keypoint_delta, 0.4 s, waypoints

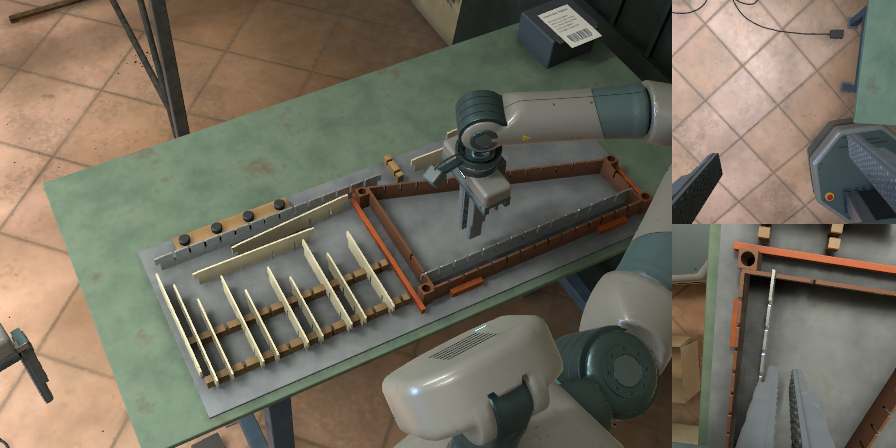R 223 1172 912, 6 100 3, -44 -1 90, 12. L -427 1018 484, 0 100 0, 79 0 62, 128. Base. Camera 1257, 0 79 62, 100 0 0

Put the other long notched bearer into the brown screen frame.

R350493561489501498493501490 L499501500500499500500499500 B500500500
